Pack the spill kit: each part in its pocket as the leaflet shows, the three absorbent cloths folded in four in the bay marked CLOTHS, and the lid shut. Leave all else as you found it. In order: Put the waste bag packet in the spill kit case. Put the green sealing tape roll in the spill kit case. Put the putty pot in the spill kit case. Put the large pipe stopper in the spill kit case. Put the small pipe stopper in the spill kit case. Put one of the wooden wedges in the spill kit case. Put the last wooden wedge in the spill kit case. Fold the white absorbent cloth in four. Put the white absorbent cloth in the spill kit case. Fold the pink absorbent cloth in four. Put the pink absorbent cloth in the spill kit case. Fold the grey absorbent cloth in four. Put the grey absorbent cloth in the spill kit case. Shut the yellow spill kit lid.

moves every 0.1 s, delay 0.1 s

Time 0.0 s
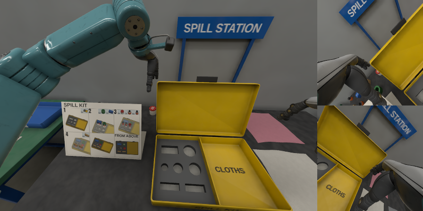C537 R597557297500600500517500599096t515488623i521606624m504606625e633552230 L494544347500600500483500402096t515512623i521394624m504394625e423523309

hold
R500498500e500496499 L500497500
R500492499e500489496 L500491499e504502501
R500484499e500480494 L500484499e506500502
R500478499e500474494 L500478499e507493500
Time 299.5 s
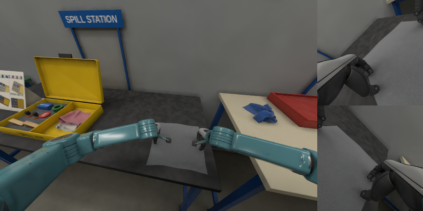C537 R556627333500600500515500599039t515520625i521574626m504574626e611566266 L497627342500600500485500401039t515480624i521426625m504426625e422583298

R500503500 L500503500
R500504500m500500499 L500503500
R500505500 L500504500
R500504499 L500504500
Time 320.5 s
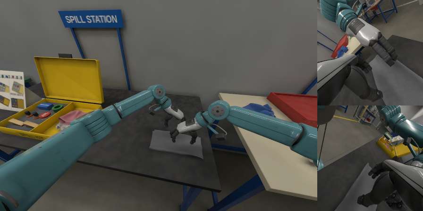C537 R528610326500600500402500518068t515505624i521588625m504588625e604557275 L523610348500600500402500518068t515495624i521412626m504412625e447566309

R490512502 L510512498
R493514501 L507514499
R496515500e496504502 L504514499
R498515500 L502514499
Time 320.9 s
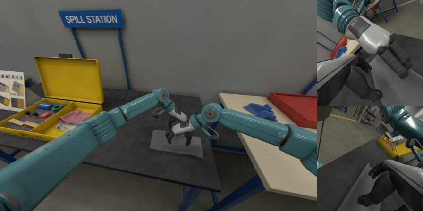C537 R524615327500600499402500518068t515505624i521588625m504588625e600559277 L527615347500600500402500518068t515495624i521412626m504412625e451567308

R499514500 L500514500
R500514500 L500515500
R500514500 L500514500
R500514500 L500513500
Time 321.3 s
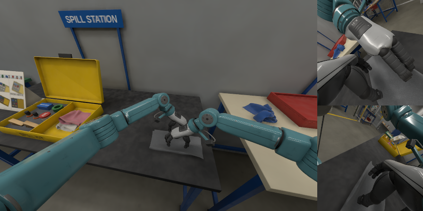C537 R523621327500600500402500518068t515505624i521588625m504588625e599562277 L527621347500600500402500518068t515495624i521412626m504412625e452570306

R500513500 L500513500
R500510500 L500510500
R500506500 L500506501
R500503500
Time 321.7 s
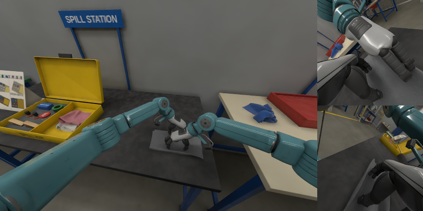C537 R523626327500600500402500518068t515505624i521588625m504588625e598565277 L527626347500600500402500518068t515495624i521412626m504412625e453572305

L500501500
hold
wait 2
R500502500 L500501500
R500503500 L500503500
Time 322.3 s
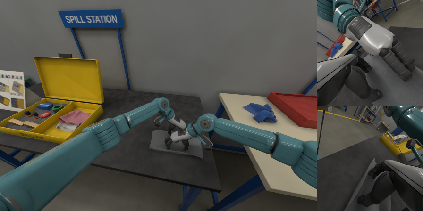C537 R523627327500600500402500518068t515505624i521588625m504588625e598565277 L527627347500600500402500518068t515495624i521412626m504412625e454572305

R500504500 L500504500
R500504500 L500504500
L500503500
R501503500 L500504500
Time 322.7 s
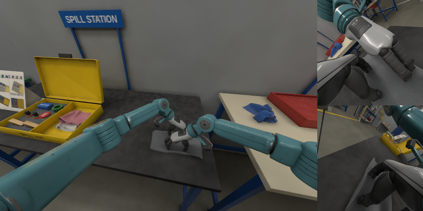C537 R523628327499600500402499518068t515505624i521589625m504588625e598566277 L527628347500600500402500518068t515495624i521412626m504412625e454573305

L500504500m500499500
R501504500 L500504500
L500505500i500499500
Rt500499500
Ri499500500
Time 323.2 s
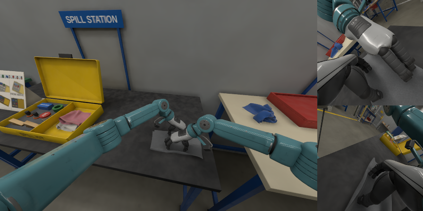C537 R524628327499600500402499518068t515505624i521589625m504588625e598566277 L528628347501600501402501518068t515495624i521412625m504412625e455573305

Rm501501501 Lm500498501
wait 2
Lt500499501m499497501
Ri501500500 Li500498500
hold
Rm500502501
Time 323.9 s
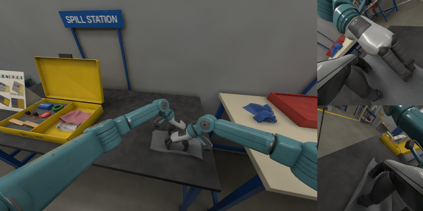C537 R523628327499600500402499518069t515505624i521589625m504588625e598566277 L528628347501600501402501518068t515495625i521411626m504412625e454573305

Rt500505500i500495500m500495500 Lt500497500i500504500m500504501
Lt500498500
R501505499t500505500i500495500 L499504500i500504500m500505500
Rt500505500i500495500m500495500 Lt500498500i500504500m500505500
R500504500t500505500i500495500m500495500 L498505500i500505500m500505500
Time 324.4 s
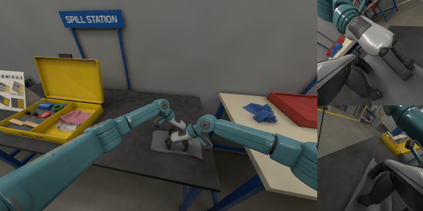C537 R523628327499600500402499518063t515506624i521585625m504585625e598566277 L528628347501600501402501518065t515494625i521414626m504415625e454573305

Rt500505500i500495500m500495500 Lt500497500i500505500m500505500
Rt500506500i500495500m500495500 Li500505500m500505500
Ri500495500m500496500 Li500505500m500505500
Rt500505500i500495500m500496500 L499506500t500497500i500505500m500505500
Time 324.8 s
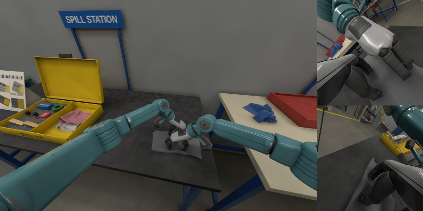C537 R523628327499600500402499518055t515509624i521580625m504580625e598566277 L528628347501600501402501518059t515493625i521419626m504420625e454573305

Rt500505500i500495500m500496500 Lt500497500i500505500m500505500
R501505500t500505500i500495500m500496500 L498505501t500496500i500505500
Rt500505500i500495500m500496500 Li500505500m500505501
Rt500505500i500495500m500496500 Lt500496500i500506500
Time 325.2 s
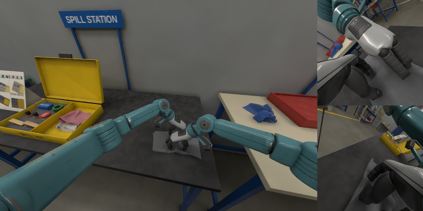C537 R523628327500600500402500518048t515512624i521575625m504575625e598566277 L528628347501600501402501518052t515492625i521423626m504425625e455573305

Rt500505500i500495500m500496500 Lt500496500i500506500m500505500
R501504499t500505500i500495500m500496500 Lt500495500i500506500m500505500
Rt500506500i500495500m500496500 Lt500494500i500506500m500505500
Ri501495500m500496500 L498506500i500506500m500505500
